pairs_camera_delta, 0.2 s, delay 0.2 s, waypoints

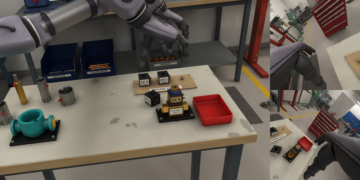R 76 -84 746, 8 84 53, 96 -20 18, 96, tips 15 -12 123, 26 105 125, 5 106 125, -11 40 66, -27 38 59. L 174 -228 1179, 8 84 54, -95 22 -21, 96, tips 15 12 123, 26 -105 124, 5 -106 125, -16 -106 122, -40 -102 103. Camera 589, -8 -84 -54

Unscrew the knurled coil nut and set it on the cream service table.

R: position x=+10 y=+7 z=+32 rotation rx=+2.9 ry=+28.2 rz=+17.9 grip=-24 thumb thumb_x=+0 thumb_y=+16 thumb_z=+1 index index_x=-2 index_y=-16 index_z=+1 middle middle_x=+0 middle_y=-17 middle_z=+0 ring ring_x=+0 ring_y=+0 ring_z=+0 little little_x=+0 little_y=+0 little_z=+0 | L: position x=+0 y=-1 z=+2 rotation rx=+0.1 ry=+0.1 rz=+0.1
